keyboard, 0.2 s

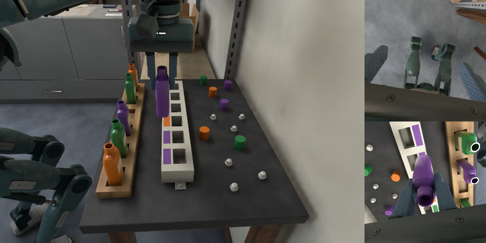R -35 215 416, -1 100 2, -100 -1 -7, 28. L -483 101 987, 0 100 0, 73 0 -69, 110. Base. Camera 420, 2 60 80, 100 -3 0

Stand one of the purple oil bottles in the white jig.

R> d23 f26 s29 x6
